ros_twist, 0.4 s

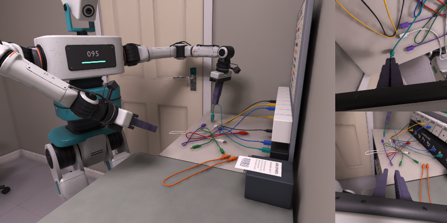R 425 56 928, 0 87 -50, 100 0 0, 19. L 355 548 918, -21 -1 -98, 4 -100 0, 2. Base. Camera 1013 -391 1193, -71 64 -27, 68 73 -4

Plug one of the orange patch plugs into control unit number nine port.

right_twist: {linear: {x: 0.000, y: 0.000, z: 0.000}, angular: {x: 0.00, y: 0.00, z: 0.00}}
right_gripper: {position: 0.019}
left_twist: {linear: {x: 0.000, y: 0.001, z: -0.001}, angular: {x: -0.01, y: 0.00, z: -0.01}}
left_gripper: {position: 0.000}
cmd_vel: {linear: {x: 0.000, y: 0.000}, angular: {z: 0.000}}
